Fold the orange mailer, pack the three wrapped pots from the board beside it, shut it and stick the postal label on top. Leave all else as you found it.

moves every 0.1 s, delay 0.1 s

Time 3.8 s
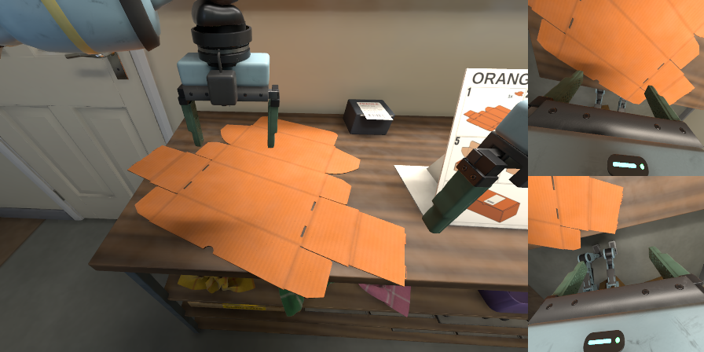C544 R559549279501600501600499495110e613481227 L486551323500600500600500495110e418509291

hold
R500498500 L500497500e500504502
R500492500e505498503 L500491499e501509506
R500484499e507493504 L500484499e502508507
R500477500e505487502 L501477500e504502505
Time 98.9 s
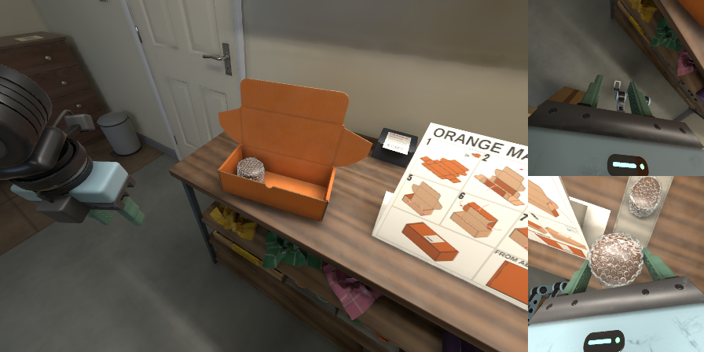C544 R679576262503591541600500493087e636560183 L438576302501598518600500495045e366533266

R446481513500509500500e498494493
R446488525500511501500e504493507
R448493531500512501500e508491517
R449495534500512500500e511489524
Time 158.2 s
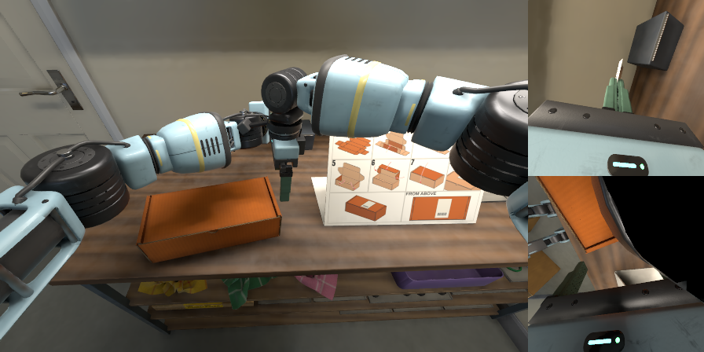C544 R508591339500599490496510599110e567532295 L504582405529531590505594466000e433555302

B471533548
B471534548
B473532545
B475530542
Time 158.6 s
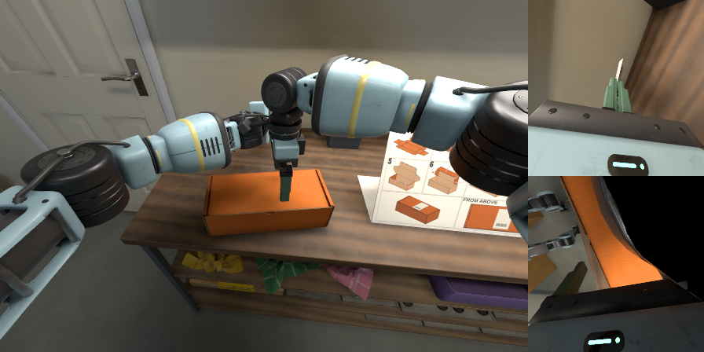C544 R509591339500599490496510599110e568532296 L504582405529531590505594466000e434555303

B479526536
B483521530
B488515521
B493508512
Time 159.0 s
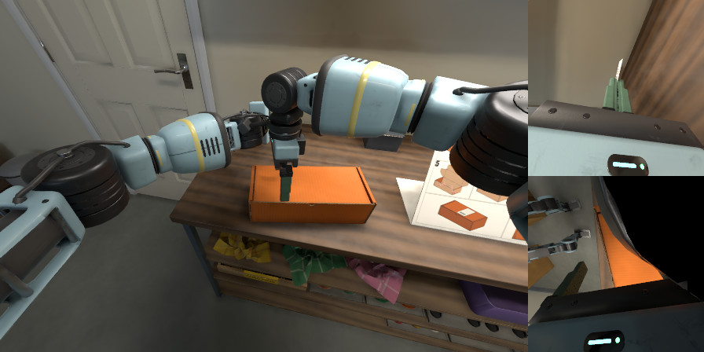C544 R509591339500599490496510599110e570532296 L505582405530531590505594466000e436555304

hold
hold
hold
hold
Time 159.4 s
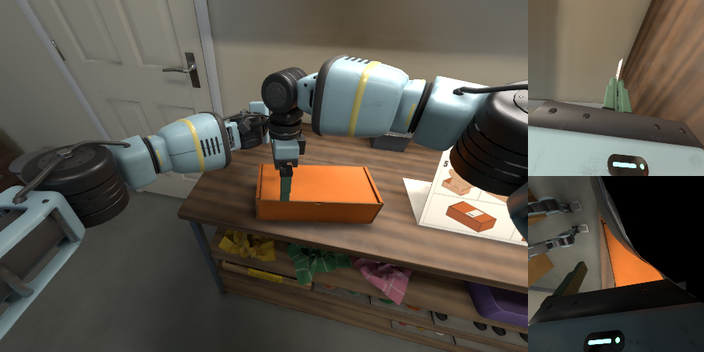C544 R509591339500599490496510599110e567532296 L504582405529531590505594466000e433555302

hold
hold
hold
R512498502501501500489 L506500489500501500500
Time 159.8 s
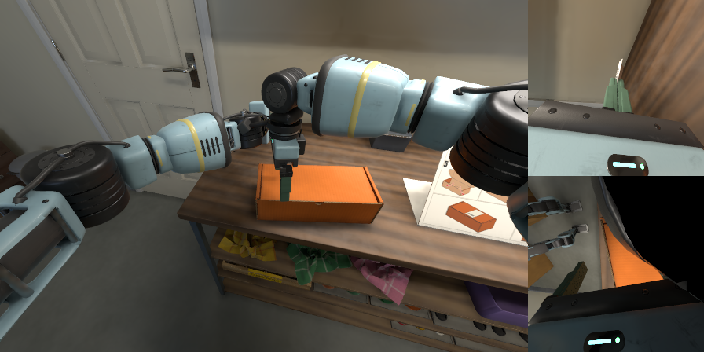C544 R509591339500599490496510599110e568532296 L504582405529531590505594466000e433555303

R526496504501501500469 L513500476500502500500
R541494507502502500500 L521501464500503500500
R550493509502502500469e538494491 L526501455500504500500
R554492509503502500500e539492489 L527501451500505500500
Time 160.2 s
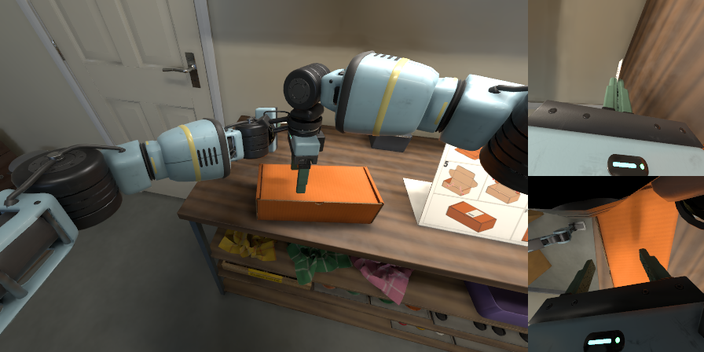C544 R524589342500600493499507600065e581530293 L512582390533531589503594466000e429556302

R554491509503502500474e537494488 L528500450500505500500
R554492509502503500500e535496486 L528500450500504500500e501502500
R554493509502503499474 L528502449500504500500e505503500
R554491509503502499500 L529499449500505500500e508502500
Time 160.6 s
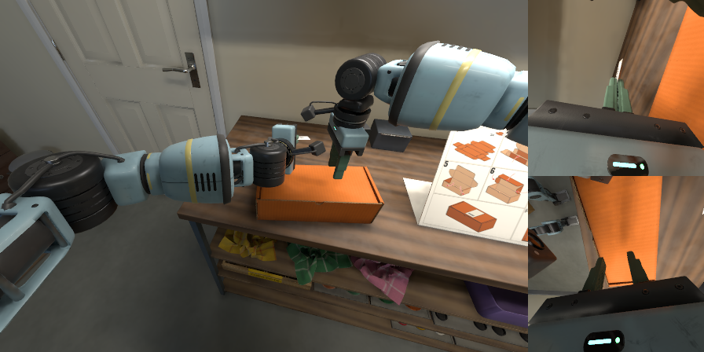C544 R548586346500600497503503600025e596528287 L523582368539531587501594466000e428557302

R550492508503502500487 L529501449500505500500e512504500
R539495506 L528502451500504500500e515505500
R526496505501501500500 L526500454500504500500e516504500
R513498503 L519500464500503500500
